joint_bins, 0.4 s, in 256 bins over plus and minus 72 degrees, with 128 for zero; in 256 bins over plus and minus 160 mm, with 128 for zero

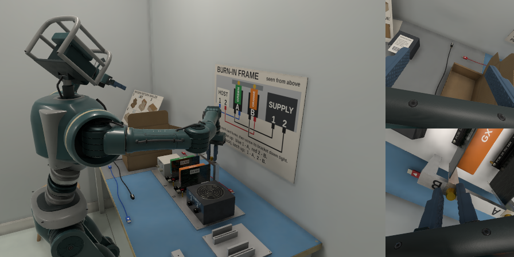R joints 86 27 -84 71 -95 93 -167, 565 -163 159, -1 -1 -100, -51 86 -1, 20. L joints 4 72 53 136 -101 95 33, 365 394 429, 86 2 -51, 3 -100 1, 110. Torso joints 421. Base. Camera -177 -1036 669, 56 77 -31, 81 -59 0

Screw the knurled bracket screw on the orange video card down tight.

128 128 128 128 128 128 128 0 128 128 128 128 128 128 128 255 128 128 128 128
